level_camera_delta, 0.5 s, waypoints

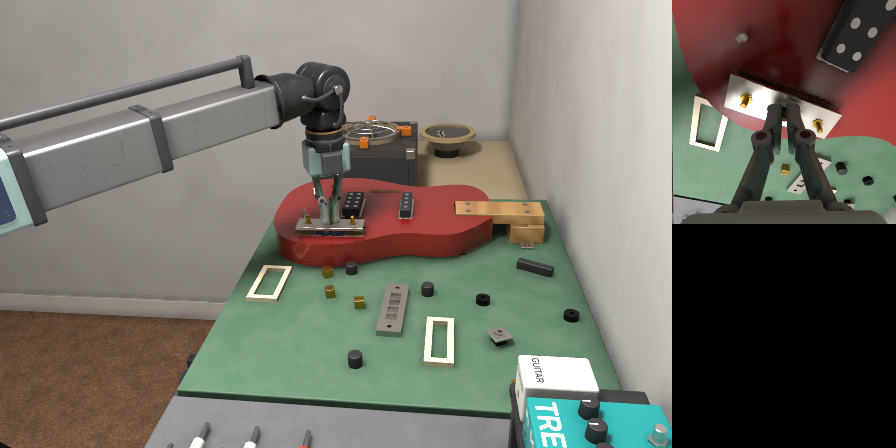R -34 442 951, 0 100 0, 96 0 27, 5. Base. Camera 526, -2 44 90, 100 5 0

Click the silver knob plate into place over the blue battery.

R500517499500500501495
